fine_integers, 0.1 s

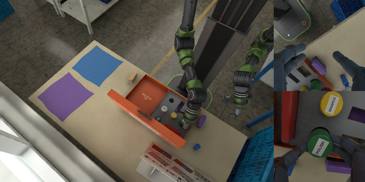R 485 112 875, -2 1 -100, -94 -34 1, 44, tips 0 -31 145, 12 30 146, -12 31 147. L 291 272 951, 0 0 -100, 65 76 0, 55, tips 0 37 146, 12 -35 146, -12 -35 147. Base. Camera 949 88 1964, -37 -27 -89, -60 80 1
48469,11178,87544,25655,-18065,-264,4377,0,-3068,14503,1152,2977,14640,-1152,3060,14674,29074,27222,95060,10846,29482,-52,5480,0,3667,14560,1152,-3530,14649,-1151,-3516,14666,0,0,0

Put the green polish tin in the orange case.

48430,11143,87388,25658,-18092,-265,2933,0,-1787,14227,1151,1957,14441,-1152,1886,14454,29064,27224,95057,10842,29472,-42,5542,0,3695,14562,1152,-3534,14655,-1151,-3554,14671,9,-7,0
